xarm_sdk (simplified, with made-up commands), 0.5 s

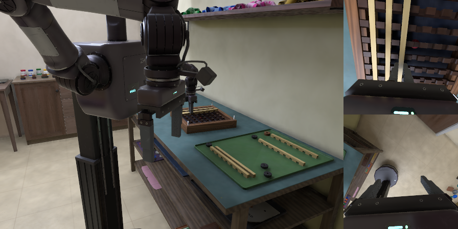R 433 -358 389, 0 0 -100, 0 -100 0, 110. L 74 722 70, 3 3 -100, 69 -73 0, 12. Base. Camera 642 -752 608, -41 85 -34, 90 44 0
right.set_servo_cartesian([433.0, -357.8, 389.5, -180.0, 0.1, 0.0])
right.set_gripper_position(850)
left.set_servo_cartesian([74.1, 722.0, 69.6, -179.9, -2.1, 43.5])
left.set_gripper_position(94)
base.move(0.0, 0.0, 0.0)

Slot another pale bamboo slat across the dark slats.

right.set_servo_cartesian([433.2, -358.0, 389.3, -180.0, 0.2, 0.0])
left.set_servo_cartesian([75.2, 723.7, 64.4, -179.9, 0.0, 43.5])
left.set_gripper_position(1)
base.move(0.1, 0.0, 0.0)
